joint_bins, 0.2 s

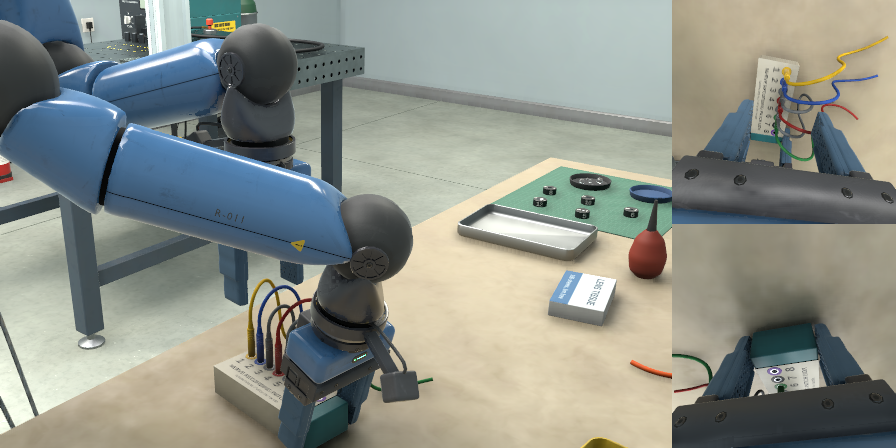R joints -11 35 37 13 -83 -132, 551 -71 21, -22 18 -96, -63 -78 0, 63. L joints -28 16 90 0 -106 -11, 481 4 137, 0 0 -100, 63 78 0, 63. Torso joints 831. Base. Camera 657 -722 482, -13 93 -36, 99 14 0

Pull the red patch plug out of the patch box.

128 128 127 128 128 128 157 128 128 128 128 128 128 171 128 128 128 128
